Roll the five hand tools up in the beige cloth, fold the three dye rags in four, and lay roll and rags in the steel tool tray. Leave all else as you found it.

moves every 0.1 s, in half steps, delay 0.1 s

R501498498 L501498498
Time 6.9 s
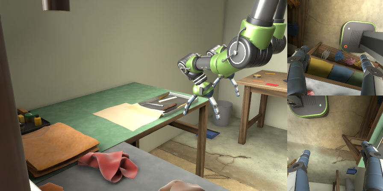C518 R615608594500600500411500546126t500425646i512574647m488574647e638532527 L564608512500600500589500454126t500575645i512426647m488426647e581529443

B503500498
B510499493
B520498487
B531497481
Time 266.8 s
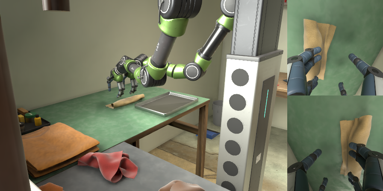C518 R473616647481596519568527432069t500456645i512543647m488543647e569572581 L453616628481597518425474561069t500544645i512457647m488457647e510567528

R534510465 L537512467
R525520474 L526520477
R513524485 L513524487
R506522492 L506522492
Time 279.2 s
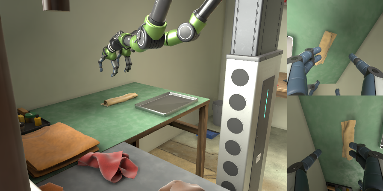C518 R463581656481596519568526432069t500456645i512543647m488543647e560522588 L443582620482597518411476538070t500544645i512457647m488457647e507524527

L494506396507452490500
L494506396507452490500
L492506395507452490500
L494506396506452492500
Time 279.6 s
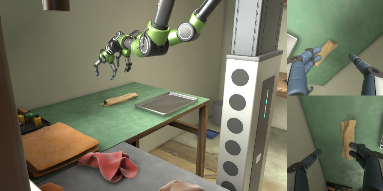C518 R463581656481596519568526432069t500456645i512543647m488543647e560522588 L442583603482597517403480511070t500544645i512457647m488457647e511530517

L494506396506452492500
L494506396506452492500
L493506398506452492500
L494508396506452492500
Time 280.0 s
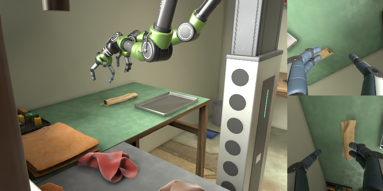C518 R463581656481596519568526432069t500456645i512543647m488543647e559522588 L440584586483597516403485483070t500544645i512457647m488457647e513534508

L494508396507452490500
L494506396507452490500
L494506396507452490500
L495506397506452492500
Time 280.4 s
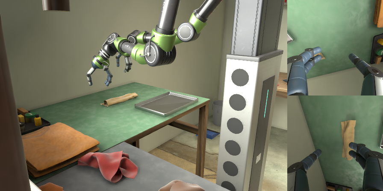C518 R463581656481596519568526432069t500456645i512543647m488543647e559522588 L439586569484597516410492457070t500544645i512457647m488457647e516537500

L495506397506452492500
L499506400506452492500
L505508401506452492500
L512508404506452495500
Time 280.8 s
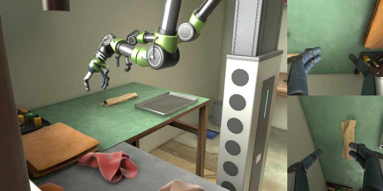C518 R463581656481596519568526432069t500456645i512543647m488543647e559522588 L438587552484598515425498434070t500544645i512457647m488457647e518539493

L519508406507452497500
L525508408507452500500
L529508408507452500500
L532508411507452500500
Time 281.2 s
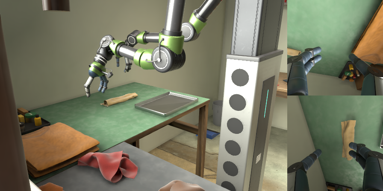C518 R463581656481596519568526432069t500456645i512543647m488543647e559522588 L440589537482597515446503416070t500544645i512457647m488457647e523540486

L532508411510450500500
R503498499 L531508412510450500500
L531510412509452501500
L532510411507452500500
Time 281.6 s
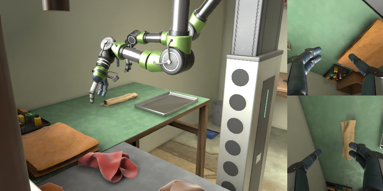C518 R463581656481596519568526432069t500456645i512543647m488543647e559522588 L445590522478596515472508404070t500544645i512457647m488457647e531541479

L532508411507452500500
L531508409507452500500
L530508411507452500500
L531508412508452498500
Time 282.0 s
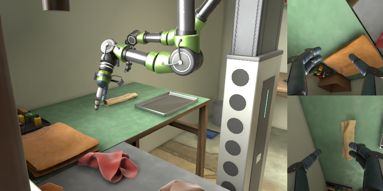C518 R463581656481596519568526432069t500456645i512543647m488543647e559522588 L450592507474596513499513401070t500544645i512457647m488457647e539540474

L531508412508450498500
L531508412507450500500
L532510411507450500500
L531508412509452501500
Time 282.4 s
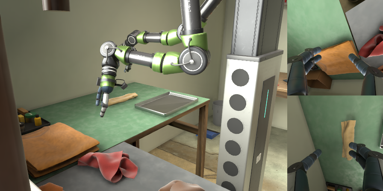C518 R463581656481596519568526432069t500456645i512543647m488543647e559522588 L455593493471595510527518405070t500544645i512457647m488457647e546539473

L532508411509452501500
L531508412509452501500
L530508414507454500500
L528508420507456500500
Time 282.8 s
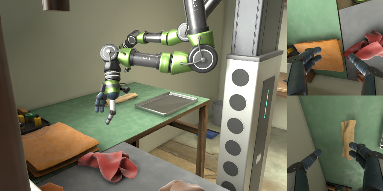C518 R464581656481596519568526432069t500456645i512543647m488543647e559522588 L459595478468595507551523417070t500544645i512457647m488457647e553538475

L523506435506464499500
L517504454503474499500
L510502475
L506500487500494500500
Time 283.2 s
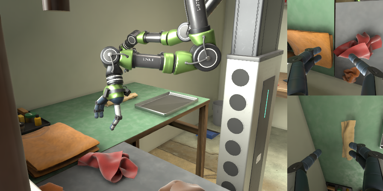C518 R463581656481596519568526432069t500456645i512543647m488543647e559522588 L463596468467594504566525429070t500544645i512457647m488457647e556537479

hold
hold
hold
B496500505
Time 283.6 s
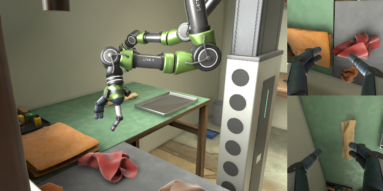C518 R463581656481596519568526432069t500456645i512543647m488543647e559522588 L463596467467594503567525431070t500544645i512457647m488457647e556537480

B484499518
B469497536
B455495552
B448494560
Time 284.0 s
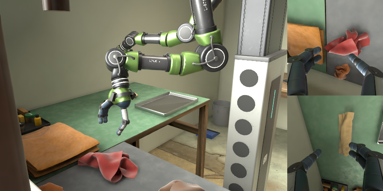C518 R458582642480597517573526437069t500456645i512543647m488543647e560522583 L472596454468595500572525435070t500544645i512457647m488457647e562537474

B447494560
B454495553
B466496540
B483498521
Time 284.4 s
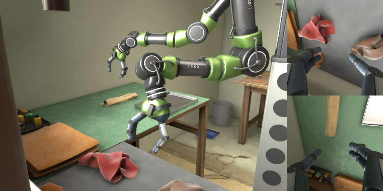C518 R457580605477596514582527450069t500456645i512543647m488543647e565522565 L502596421467594496582526449070t500544645i512457647m488457647e585537458

hold
hold
hold
hold
